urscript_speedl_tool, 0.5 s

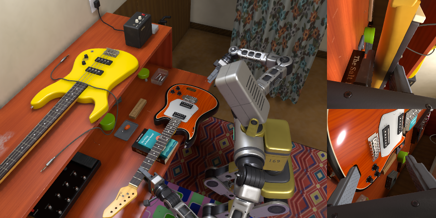R 231 1217 1360, -68 52 -52, -15 -79 -60, 75. L -140 1283 800, -68 1 73, 3 -100 5, 22. Base. Camera 1368, -2 73 68, 100 3 0

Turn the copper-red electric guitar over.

speedl(in_tool([0.147, -0.177, 0.016, -0.88, -0.23, 0.65]), a=5) # right
rq_move(81) # right
speedl(in_tool([0.000, 0.000, 0.000, 0.00, 0.00, 0.00]), a=5) # left
rq_move(255) # left
set_base([0.000, 0.000, 0.000])
